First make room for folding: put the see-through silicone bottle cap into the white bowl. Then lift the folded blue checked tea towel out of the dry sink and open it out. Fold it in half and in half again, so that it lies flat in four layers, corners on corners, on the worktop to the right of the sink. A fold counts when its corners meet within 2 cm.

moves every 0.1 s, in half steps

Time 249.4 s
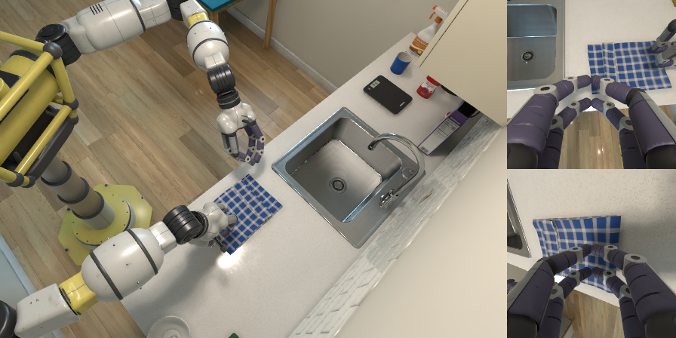C562 R495800344533590530434545439000t530489735i529511735m471511734r471488734e373709250 L520785409535579450421497439000t530509734i529487734m471489734r471511734e444721559

R502506487509500492500t500503498e476518470 L525508390496506501500
R503504491509500492500 L525508392496504499500
R501504492507500493500i500496498 L521512393498504498500
R499506494505500495500t500502499 L519514393
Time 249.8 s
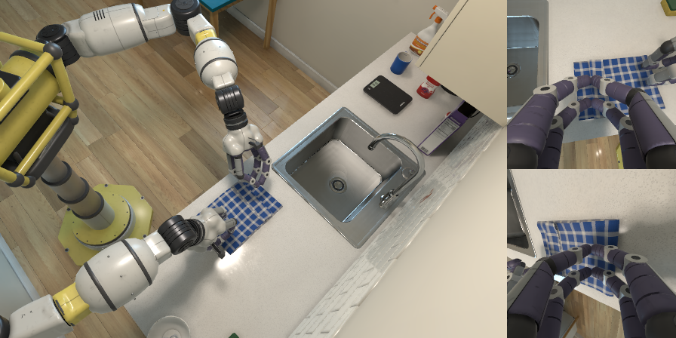C562 R496801342538586534437551442000t530489734i529511735m471511734r471488734e369713245 L525787386531580448418495443000t530509734i529487734m471489734r471511734e453723538

R500506498i500497498 L519520393497500496500e524510406
R500506498502500498500 L519522393e518506407
R502506500 L518522395e515510404
R500508498 L515526400e511512405
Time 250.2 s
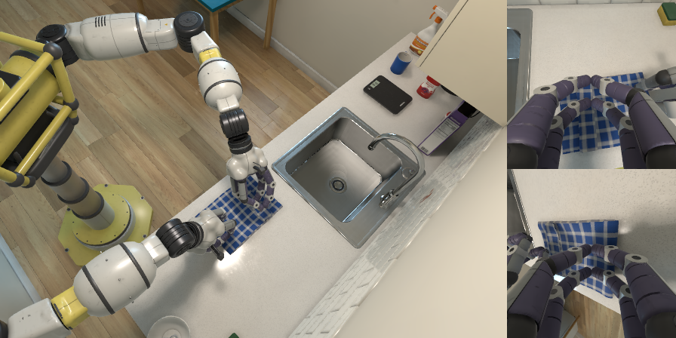C562 R495802342539585535437553442000t530489734i529511734m471511734r471488734e368714244 L529792363530580448418494443000t530509734i529487734m471489734r471511734e457725516

R502508498 L514524410
R498508500 L510526433
R500506502 L508526454
R500506500 L506526477497500496500
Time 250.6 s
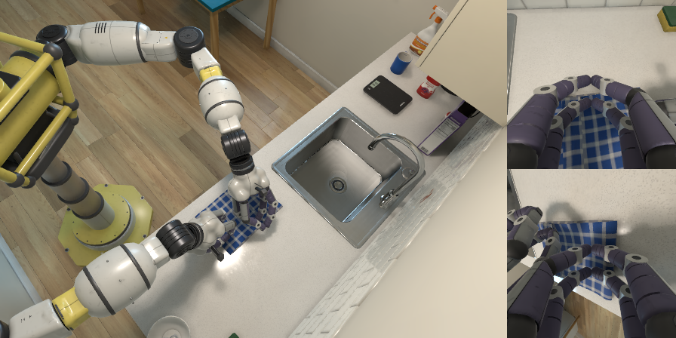C562 R495804342539585536438553443000t530489734i529511734m471511734r471488734e368715244 L531797348531580448418495443000t530509734i529487734m471489734r471511734e458728500

R500508500 L504524491
R500506500 L502518500
Rt500516493i500478490m500479490r500521490 L500512502
R500502500t500530484i500459476m500461477r500540477
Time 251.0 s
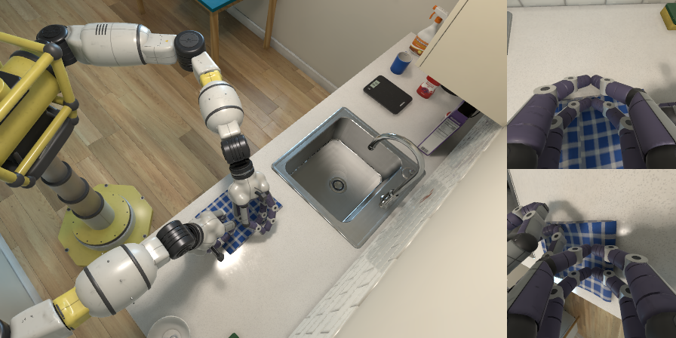C562 R496805342539585536438553443000t530490734i529510734m471510734r471489734e368716244 L531801347532579447418495443000t530509734i529487734m471489734r471511734e458731500

Rt500537478i500448466m500450467r500550468 Lt500492497i500511495m500512495r500488495
Rt500537478m500451468 Lt500478489i500531484m500532483r500468483
Rt500536479r500548469 Lt500466480i500548470m500549469r500452469
Rt500536479 Lt500464479i500550468m500551466r500449467
Ri500448467 Lt500465479m500551467
R500502500t500536479 L502502500
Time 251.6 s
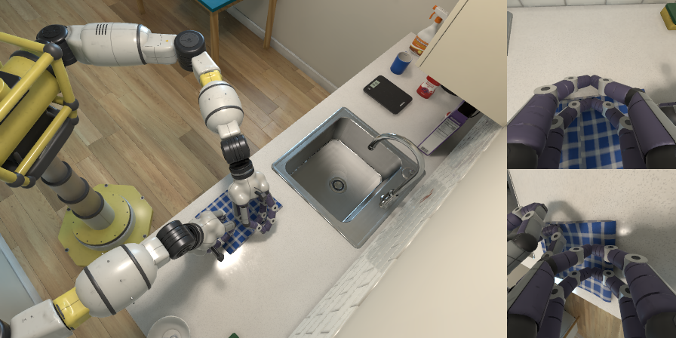C562 R496805342539585536438553443000t530492733i529510734m471509733r471491733e368716244 L531801347532579447418495443000t530506733i529488733m471491733r471509733e458731500

R500504500t500537479i500447466 Lm500551467
L504502501t500471483i500544474m500544473r500456473
R500504500 L507502505t500466479i500550468m500551467r500450467
L510502510
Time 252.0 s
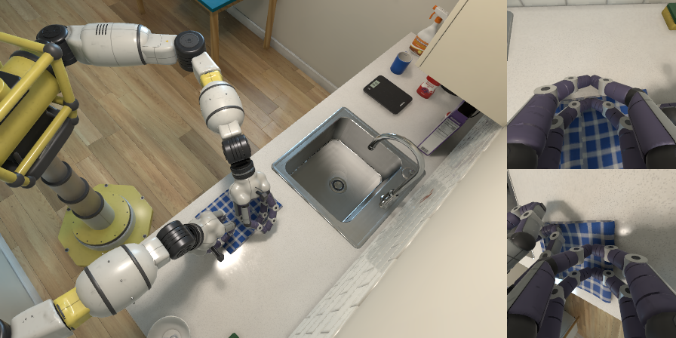C562 R496806342539585536438553443000t530492733i529510734m471509733r471491733e368716244 L532802347532579447418495443000t530506733i529488733m471491733r471509733e458731500

Ri500447466 L512500512e501494504
L515500514r500449467
L515496514t500465479m500552467
L515498514
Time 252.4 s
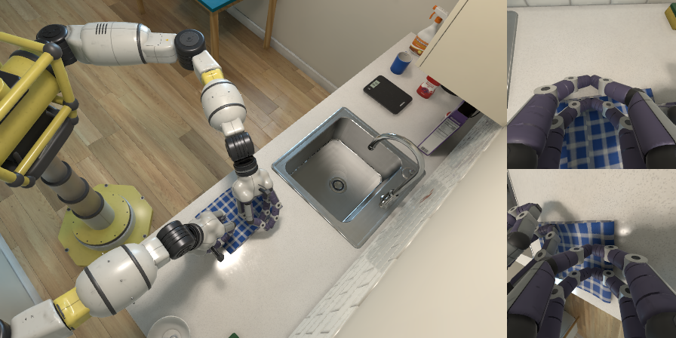C562 R496806342539585536438553443000t530492733i529510734m471509733r471491733e368716244 L535802350532579447418495443000t530506733i529488733m471491733r471509733e458731501

L512496512
L510498508
hold
hold
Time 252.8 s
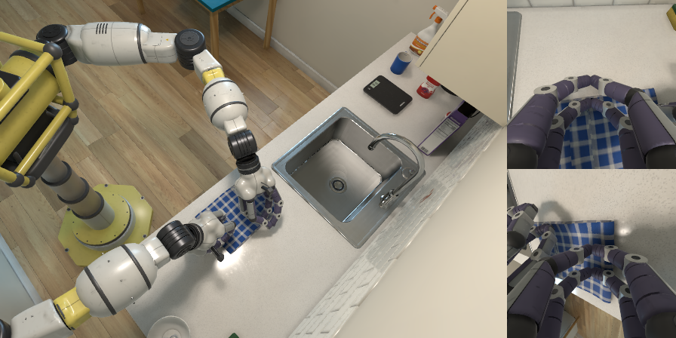C562 R496806342539585535438553443000t530492733i529510734m471509733r471491733e368716244 L537801351532579447418495443000t530506733i529488733m471491733r471509733e458731502

hold
L503500504
L505498505
R500502500 L510498508
L512498510
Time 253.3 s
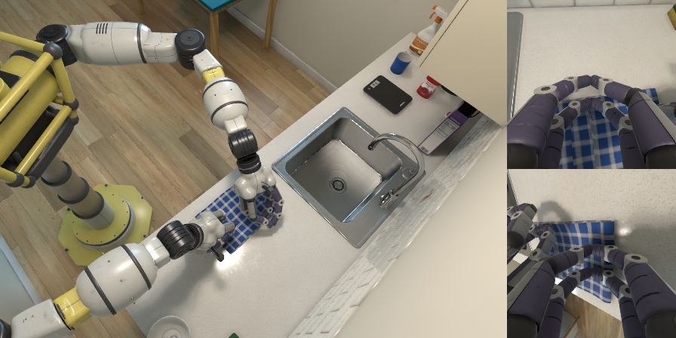C562 R496806342539585536438553442000t530492733i529510734m471509733r471491733e368716244 L538801352532579447418495443000t530506733i529488733m471491733r471509733e459731503

L514496512
L514496512
L512496510
L507498507
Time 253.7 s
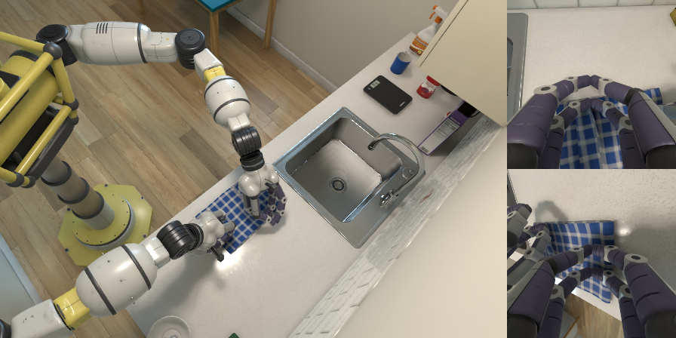C562 R495806342539585535438553442000t530492733i529510734m471509733r471491733e368716244 L541800355532579447418495443000t530506733i529488733m471491733r471509733e459732504

hold
hold
hold
hold
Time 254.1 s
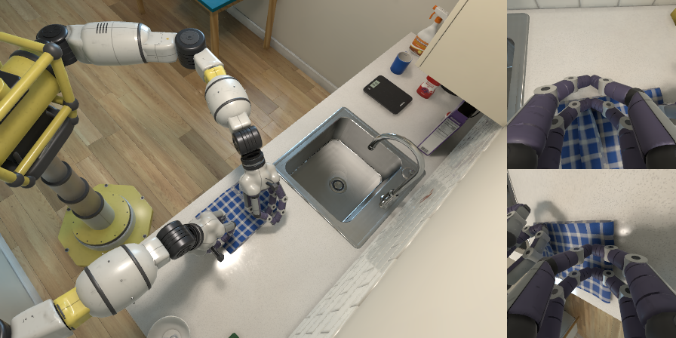C562 R495806342539585535438553442000t530492734i529510734m471509733r471491733e368716244 L541800355532579447418495443000t530506733i529488733m471491733r471509733e459732504

L505500503
L507498507
L510496510
L512494512
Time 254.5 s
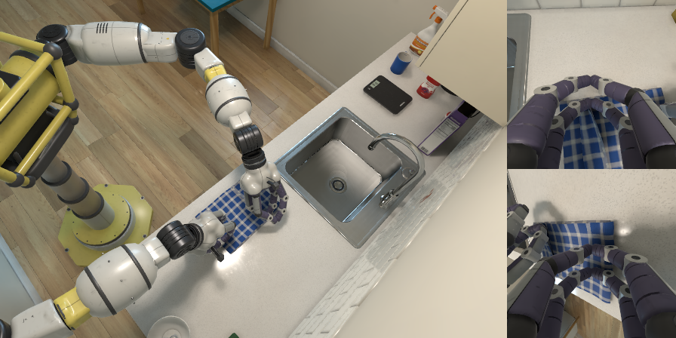C562 R496806342539585535438553442000t530492734i529510734m471509733r471491733e368716244 L542799356532579447418495443000t530506733i529488733m471491733r471509733e459732504

L515494514
L515496516
L515498516e501494504
L515498516
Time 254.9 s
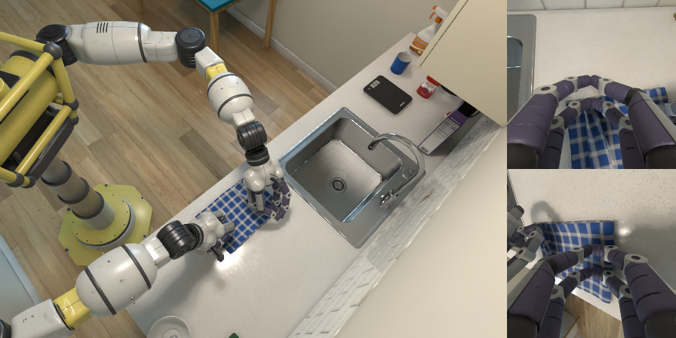C562 R496806342539585535438553442000t530492734i529510734m471509733r471491733e368716244 L545799359532579447418495443000t530506733i529488733m471491733r471509733e458731506

L515498516
L515500516
L512500512
L510500508
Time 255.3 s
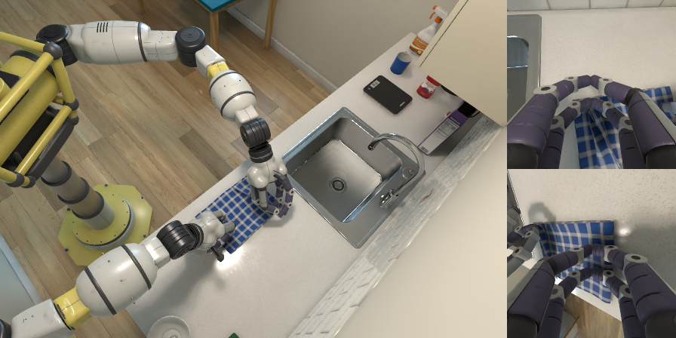C562 R496806342539585535438553442000t530492734i529510734m471509733r471491733e368716244 L548798362532579447418495443000t530506733i529488733m471491733r471509733e458732507

hold
hold
hold
hold
hold
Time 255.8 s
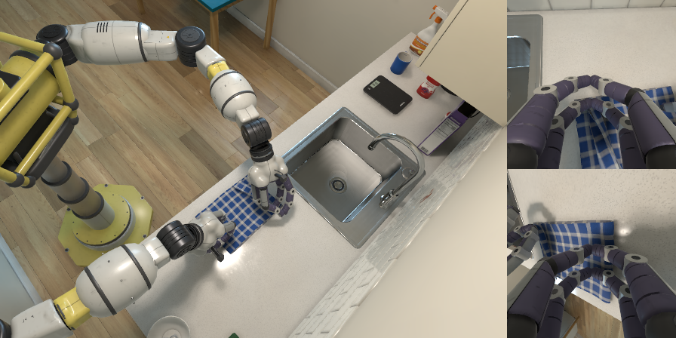C562 R496806342539585535438553442000t530492733i529510734m471509733r471491733e368716244 L549798363532579447418495443000t530506733i529488733m471491733r471509733e458732507

hold
L501502504
L503504506
L506506511
L508508513
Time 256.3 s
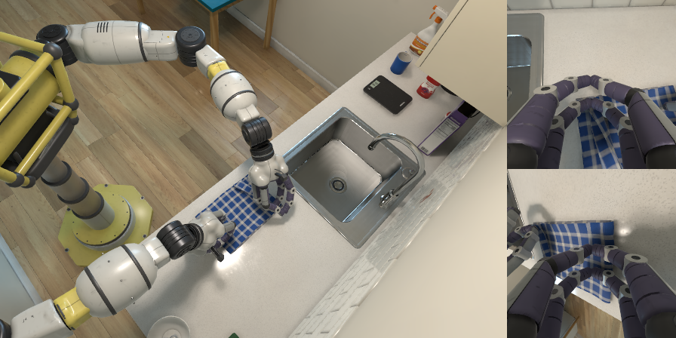C562 R496806342539585535438553442000t530492734i529510734m471509733r471491733e368716244 L550799365532579447418495443000t530506733i529488733m471491733r471509733e458732508

L508508513
L508506513
L510504512
L510504512
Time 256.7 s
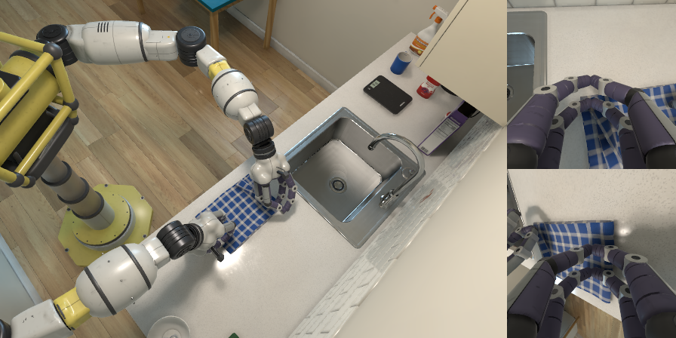C562 R495806342539585535438553442000t530492734i529510734m471509733r471491733e368716244 L552800367532579447418495443000t530506733i529488733m471491733r471509733e458734509

L510504512
L510504512
L508502511
L506502509
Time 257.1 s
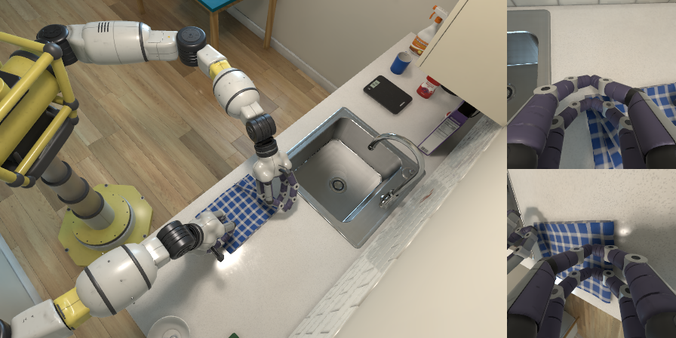C562 R496806342539585535438553442000t530492734i529510734m471509733r471491733e368716244 L553801370532579447418495443000t530506733i529488733m471491733r471509733e458735510

hold
L502502502
hold
hold
hold
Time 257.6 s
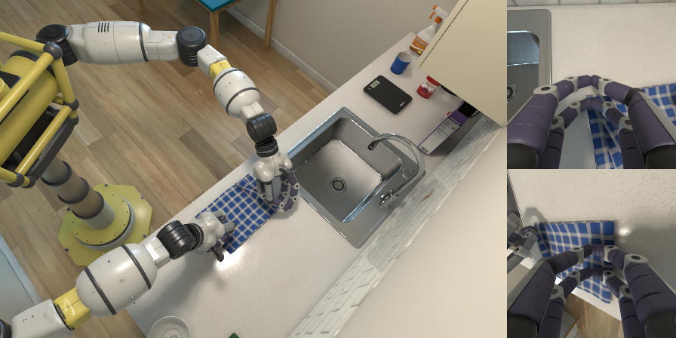C562 R496806342539585535438553442000t530492734i529510734m471509733r471491733e368716244 L554801370532579447418495443000t530506733i529488733m471491733r471509733e458735511

L496494499
Re500500500 L491490496e500486502
L484486491
L477486488
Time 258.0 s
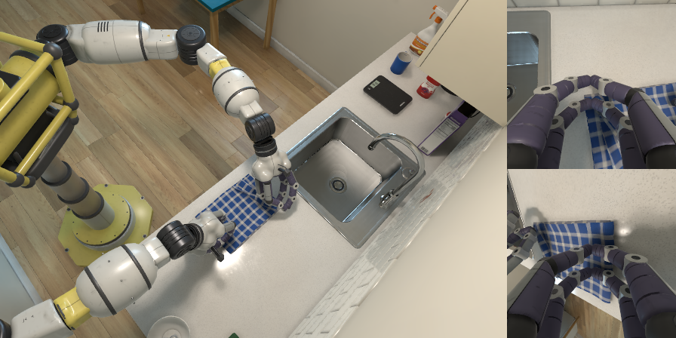C562 R495806342539585535438553442000t530492733i529510734m471509733r471491733e368716244 L552799369532578447418495443000t530506733i529488733m471491733r471509733e458733511

L471490485
L466496482
L464500480
L466500480
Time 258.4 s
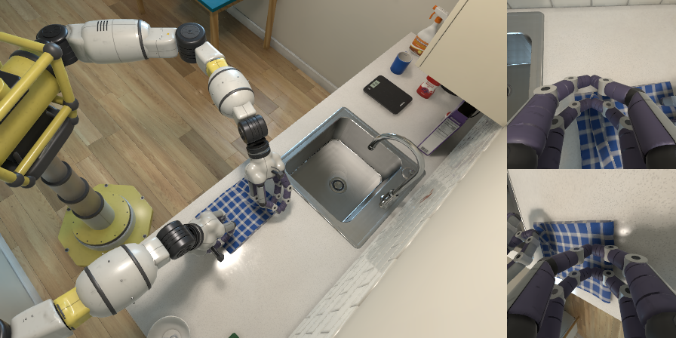C562 R495806342539585536438553442000t530492734i529510734m471509733r471491733e368716244 L545798366533578447418495443000t530506733i529488733m471491733r471509733e458731512

L469502483
L470506489
L470510493e501494504
L473512495
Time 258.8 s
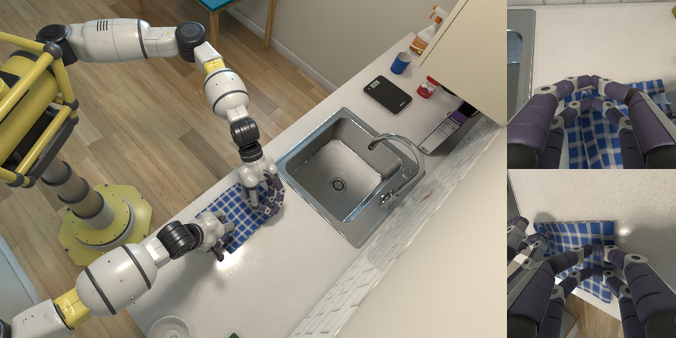C562 R495806342539585536438553442000t530492734i529510734m471509733r471491733e368716244 L539799363533579447418495443000t530506733i529488733m471491733r471509733e458730513

L479508494
L483510497
L492506499
hold
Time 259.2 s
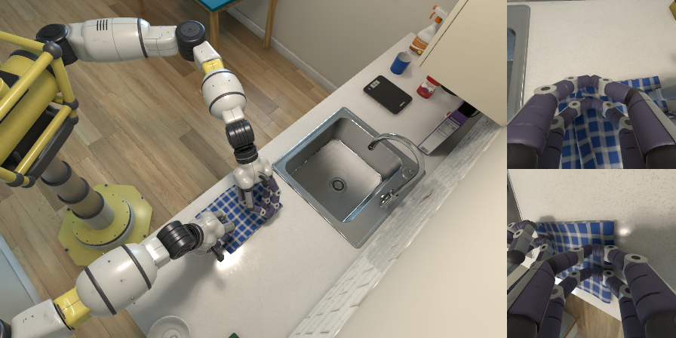C562 R496806342539585535438553442000t530492734i529510734m471509733r471491733e369716244 L535801362532578447418495443000t530506733i529488733m471491733r471509733e458730514

hold
Lt500468481i500548471m500548469r500451470
L500498500t500474485i500540477m500541476r500459476
L500492500t500479488i500533482m500534481r500466481
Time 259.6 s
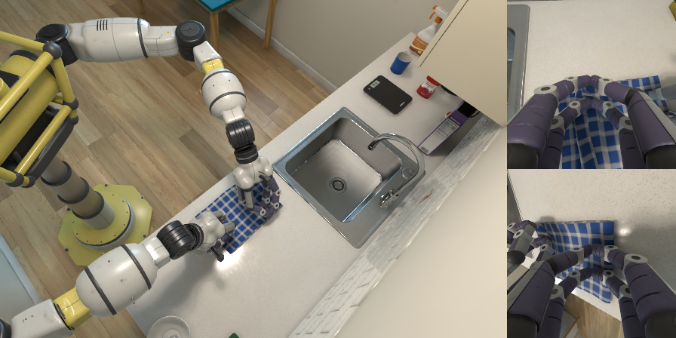C562 R496806342539585535438553442000t530492734i529510734m471509733r471491733e368716244 L535801362532579447418495443000t530507733i529488733m471491733r471510733e458731514

L500484500t500485491i500525487m500526486r500474486
L500476500t500491494i500517492m500518491r500482491
L500470498t500497497i500508496m500509495r500490495
L492472491t500502500i500499500m500501499r500499499
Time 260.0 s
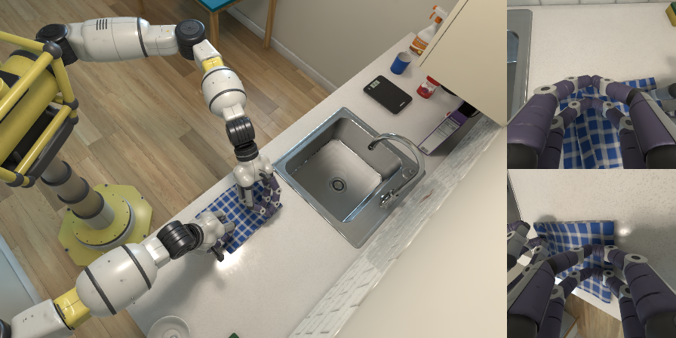C562 R496806342539585535438553442000t530492734i529510734m471509733r471491733e369716244 L535796362532578447418495443000t530509733i529489733m471490734r471510733e458729514

L485478484t500502500i500497500m500500499r500500499
L476486478m500500499e500482488
L473488474t500495498i500508497m500509496r500491496
L473492476t500503501i500497502m500497501r500503501
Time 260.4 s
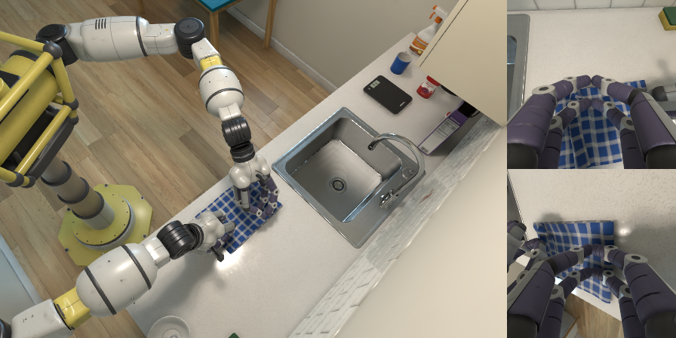C562 R495806342539585535438553442000t530492734i529510734m471509733r471491733e369716244 L531793358532578447418495443000t530510732i529487733m471489733r471511733e458726512

L480494481r500504502
L492498491i500498502
Lt500501501i500501501m500499501r500501501
Lt500500501i500503500r500499500
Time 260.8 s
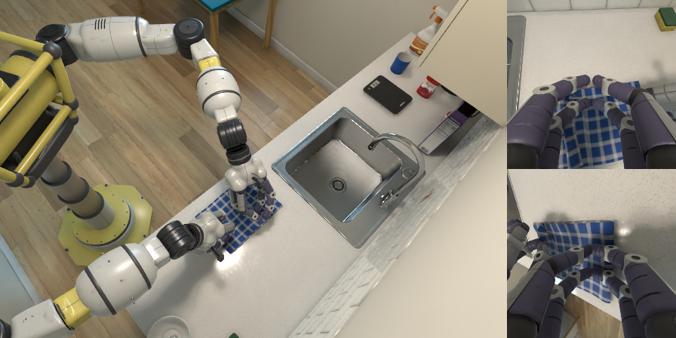C562 R496806342539585535438553442000t530492734i529510734m471509733r471491733e369716244 L528792356532579447418495443003t530514734i529485735m471486734r471515735e458725510

Lt500503501i500504500m500497501r500502500
L500500502t500491495i500516492m500515492r500485492
L503500516t500496500i500503500m500504500r500497500
L508502535t500499501m500501501r500500502
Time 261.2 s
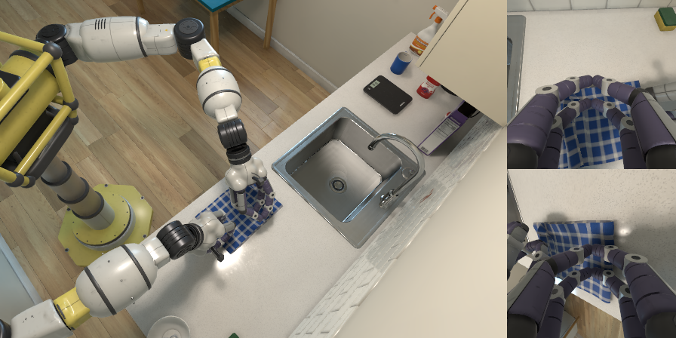C562 R495806342539585535438553443000t530492734i529510734m471509733r471491733e368716244 L528792357532579447418495443000t530513733i529491733m471489733r471511733e458725511

L514504558t500499501r500501502
L515504572t500498499i500503499m500502499r500498499e493502562
L519504582t500485492i500523488m500521489r500479489e490498569
L516502578t500472484i500541475m500540476r500460476
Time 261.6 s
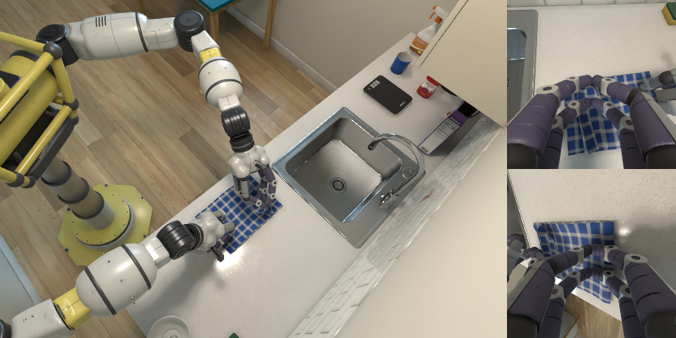C562 R495806342539585536438553442000t530492734i529510734m471509733r471491733e368716244 L532792371533578447418495443000t530511734i529491734m471490733r471511734e456726524

L517508574t500477488i500534481m500533482r500467482
L518514564t500484492i500525487m500524488r500476488
L517522548t500490494i500517491m500516492r500485492
L512528530t500496497i500509495m500507496r500493496
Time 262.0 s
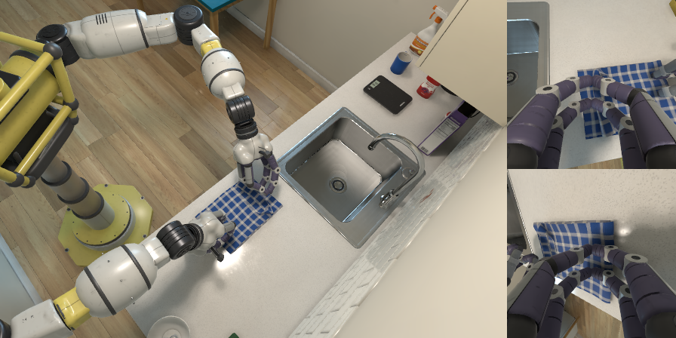C562 R495806342539585535438553443000t530492734i529510734m471509733r471491733e368716244 L535795385532578447418495443000t530511733i529492733m471491733r471510733e454729534

L507532517t500502500i500499500m500498500r500502500
L503526508t500502500i500498500m500497500r500502500e499502504
L493514497e501496496
L485504486
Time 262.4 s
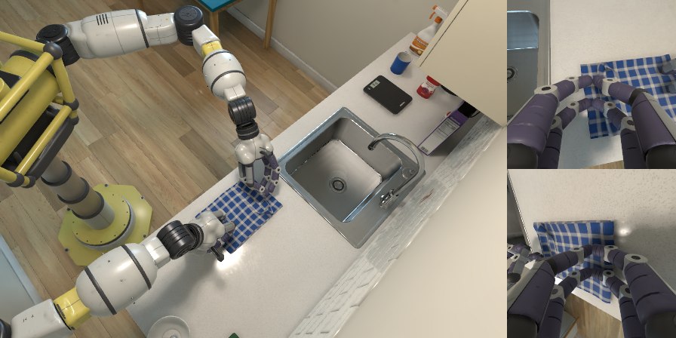C562 R496806342539585535438553442000t530492733i529510734m471509733r471491733e368716244 L536800387532578447418495443000t530514733i529489733m471488733r471513733e454730536

L480502481t500487494i500519491m500519491r500481491
L480498479t500473486i500538478m500538479r500462479
L478500482t500466481i500547469m500548470r500453470
L480502481i500547470
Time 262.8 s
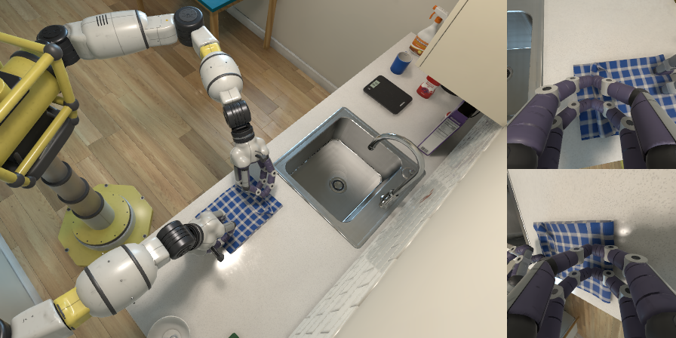C562 R495806342539585535438553442000t530492734i529510734m471509733r471491733e368716244 L531800383532578447418495443000t530511732i529492732m471491731r471510731e454730534

L480504481t500467482r500453471
L480504481m500547471
L480500481t500467481i500548469
L482496481r500453471
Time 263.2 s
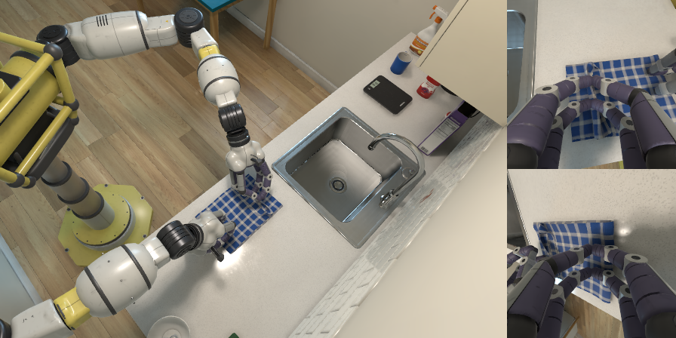C562 R495806342539585535438553442000t530492734i529510734m471509733r471491733e368716244 L527801379532579447418495443000t530510732i529492732m471491731r471510731e455730532

L488488480t500466482e503488485
L494480477r500452471e504482479
L501474471i500549470m500548471
L504480465t500466481i500550469
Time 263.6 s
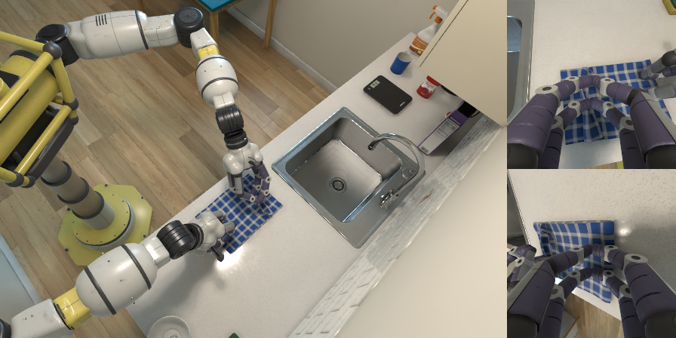C562 R495806342539585535438553442000t530492734i529510734m471509733r471491733e369716244 L526797374532579447418495443000t530509732i529491733m471491732r471509732e456727528

L513482449m500548470r500452470
L520488440i500550468
L524490431
L525494433t500469482i500547471m500545472r500455472e507496428
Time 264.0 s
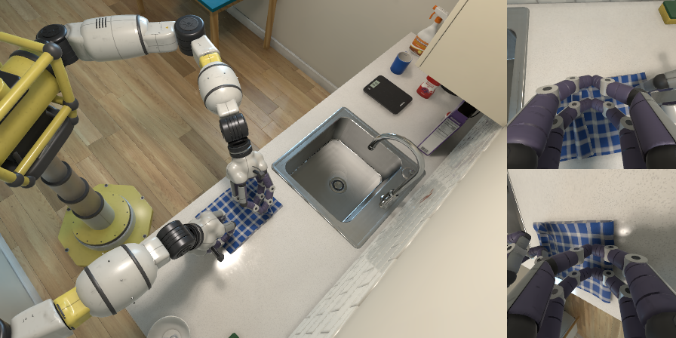C562 R495806342539585535438553442000t530492734i529510734m471509733r471491733e369716244 L529794362531579447418494443000t530510733i529492733m471492732r471510732e458727515

L520494444t500474486i500540477m500538478r500462478e504490440
L513494459t500480489i500532482m500530483r500469483e501496461
L507498481t500485492i500524487m500523488r500477488
Lt500491495i500516492m500514493r500485493
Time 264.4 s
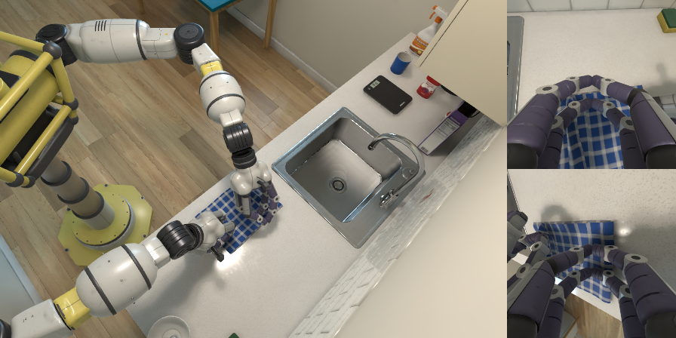C562 R496806342539585535438553442000t530492734i529510734m471509733r471491733e369715244 L532793353531579447418495443000t530511733i529492733m471491732r471510732e458726505

Lt500497498i500508497m500506497r500493497
Lt500503500i500499500m500498500r500502500
Lt500503500i500497500m500497500r500503500
L504504497506498501500i500498500
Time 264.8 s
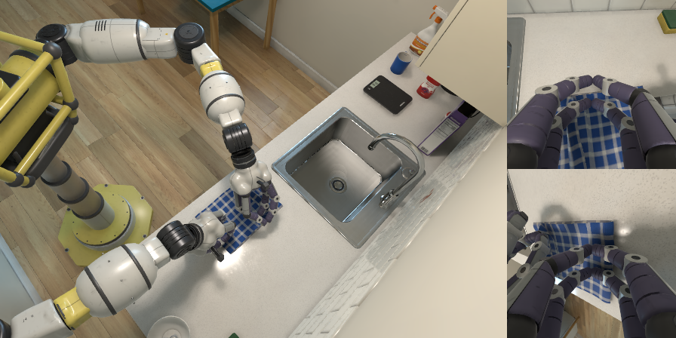C562 R496806342539585535438553442000t530492734i529510734m471509733r471491733e369716244 L532793353532579447418495443000t530514733i529490733m471488733r471513733e458727506

L507506493512494500500t500497498i500503498m500503498r500497498
L507508484520492500500t500490496i500514494m500514494r500486494
L509512484527490501500t500489496i500515494m500515494r500485494
L511512482529488501500t500494498i500508497m500509497r500491497
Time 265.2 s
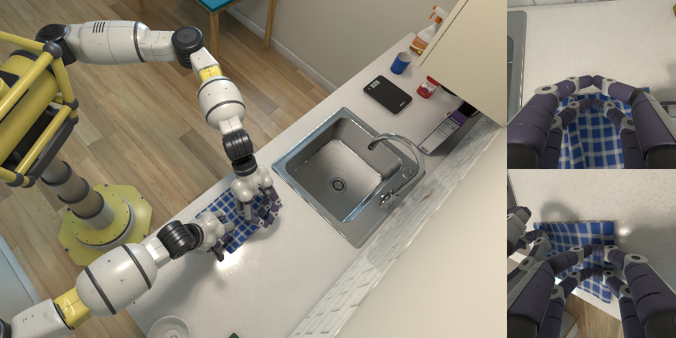C562 R496806342539585535438553442000t530492734i529510734m471509733r471491733e369716244 L534795351533585459421501439000t530512732i529492732m471490732r471511732e458723494

L513514481531486501500t500501501i500499501m500500501r500500501
L513514481531486501500t500502501i500498501m500498501r500502501
L511512482528488499500
L508516490522490498500
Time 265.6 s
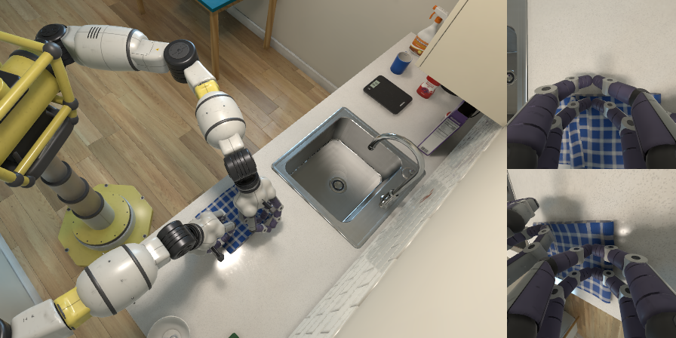C562 R496806342539585535438553442000t530492734i529510734m471509733r471491733e369716244 L537799349534592479426512434000t530514733i529490733m471488733r471513733e454720471

L506522497514494498500t500498499i500504499m500505499r500495499e486498444
L507524503508496497500t500496498i500505498m500506498r500494498e492498477
L507520507t500496499e499504496
L510510512t500499500i500500501m500501500r500499500
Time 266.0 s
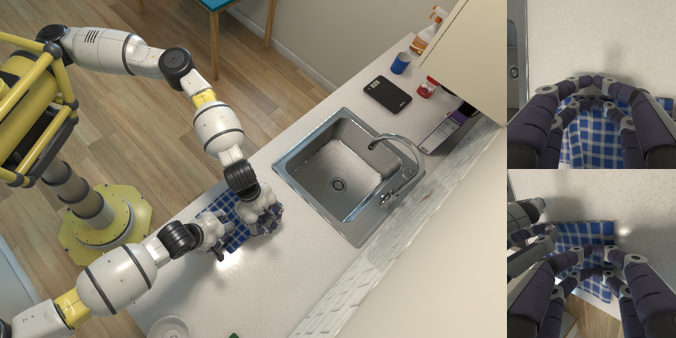C562 R496806342539585535438553442000t530492734i529510734m471509733r471491733e369716244 L538803349535593486428518433000t530513733i529491733m471489733r471512733e452720464

L513504518
L513502518t500497499i500504498m500504498r500496498
L513502516t500496499i500505498m500505498r500495498
L513500518i500505498
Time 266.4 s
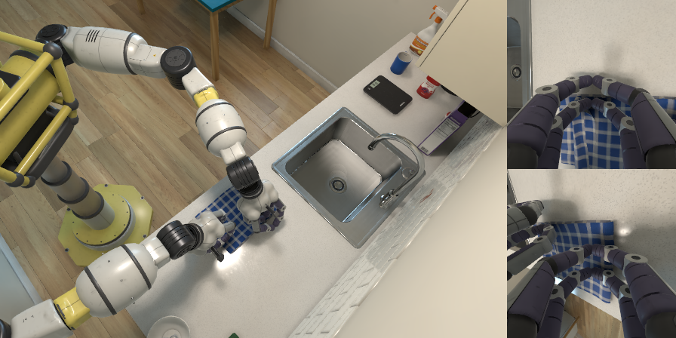C562 R495806342539585535438553442000t530492734i529510734m471509733r471491733e368716244 L541804353536592486428518433000t530513733i529491733m471489733r471512733e452721467

L516500520m500505499r500495499
L513500518t500496499i500506498
L513500516
L510498512m500505498r500494498
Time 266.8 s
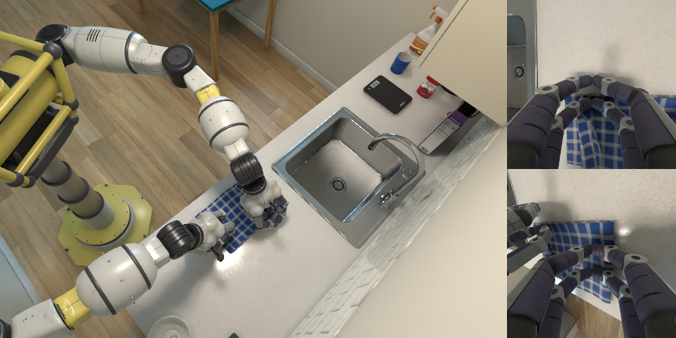C562 R496806342539585535438553442000t530492734i529510734m471509733r471491733e368716244 L544804356536592486428518433000t530512733i529491734m471490734r471512734e453721469

L508500511t500496499m500505498
hold
Lt500495499i500507498m500506498
hold
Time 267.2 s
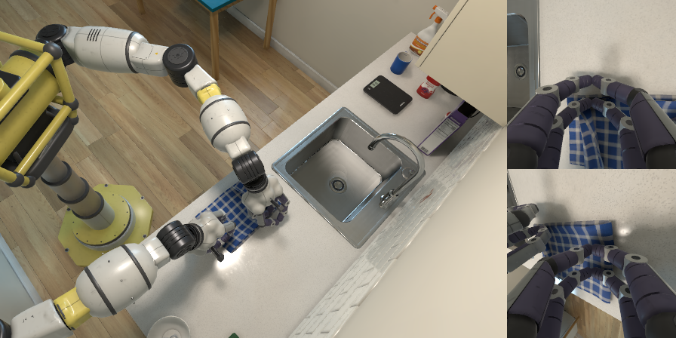C562 R496806342539585535438553442000t530492734i529510734m471509733r471491733e368716244 L545804358536592486428518433000t530512734i529490735m471490734r471512734e454722470

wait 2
L498500502
L492500501498500502500
L486500502496500503500
L483500505496500503500e504492524
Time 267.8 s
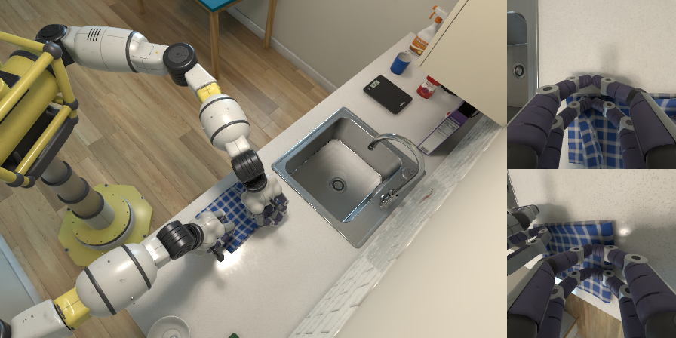C562 R495806342539585536438553442000t530492734i529510734m471509733r471491733e368716244 L543804358535593485428516433000t530512734i529490735m471490734r471512734e454722472

L481502505497502505500e504492522
L480500504497502505500
L481502505497500505500
L481502507
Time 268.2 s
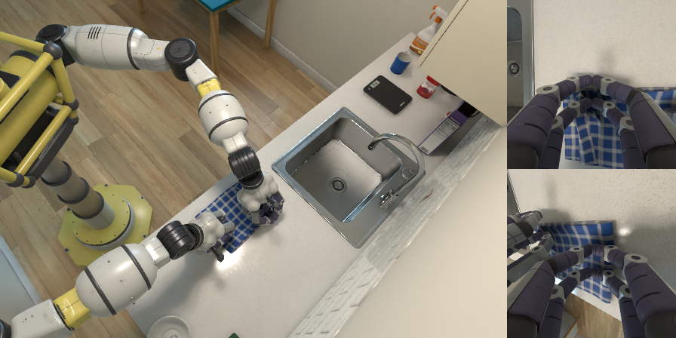C562 R496806342539585536438553443000t530492734i529510734m471509733r471491733e368716244 L539804359533593483427513433000t530512734i529490735m471490734r471512734e455720477

L481500509
L482500511
L484500513
L484502513
